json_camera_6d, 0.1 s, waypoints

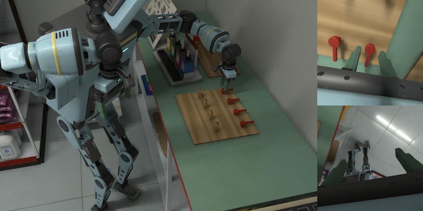R -137 -4 999, 1 75 67, -56 56 -62, 110. L 347 -103 1650, -3 75 66, -21 -65 73, 41. Base. Camera 1091, 0 -75 -67
{"right": {"position": [-0.137, -0.004, 0.999], "rotation": [0.831, 0.366, -0.420, -0.557, 0.556, -0.617], "gripper": 0.110}, "left": {"position": [0.347, -0.103, 1.650], "rotation": [-0.976, 0.118, -0.181, -0.214, -0.649, 0.730], "gripper": 0.041}, "base": [0.000, 0.000, 0.000]}

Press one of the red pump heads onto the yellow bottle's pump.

{"right": {"position": [-0.137, -0.004, 0.999], "rotation": [0.831, 0.368, -0.418, -0.557, 0.556, -0.617], "gripper": 0.110}, "left": {"position": [0.347, -0.083, 1.668], "rotation": [-0.974, 0.122, -0.189, -0.222, -0.649, 0.728], "gripper": 0.041}, "base": [0.000, 0.000, 0.000]}
